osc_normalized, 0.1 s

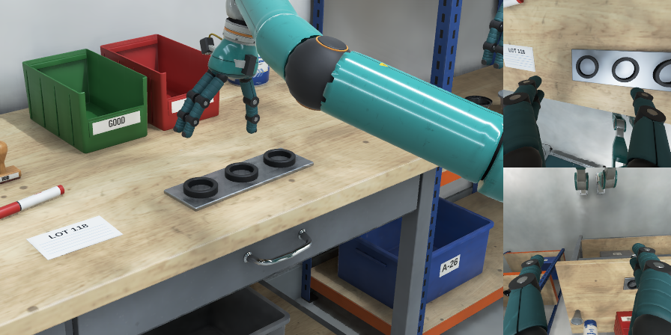R 364 -75 255, 0 0 -100, 0 100 0, 126, tips 0 -75 146, 12 74 147, -12 74 147. L 656 321 126, 6 24 -97, 2 -97 -24, 126, tips 0 75 145, 12 -74 147, -12 -74 147. Camera -366 1110 659, 69 -58 -43, -64 -77 1

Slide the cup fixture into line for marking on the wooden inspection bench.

[0.000, 0.000, 0.000, 0.000, 0.000, 0.000, -1.00, 0.000, 0.000, 0.000, 0.000, 0.000, 0.000, 0.000, 0.000, 0.000, 0.036, 0.005, -0.057, 0.023, -0.010, -0.001, -1.00, 0.000, 0.000, 0.000, 0.000, 0.000, 0.000, 0.000, 0.000, 0.000]
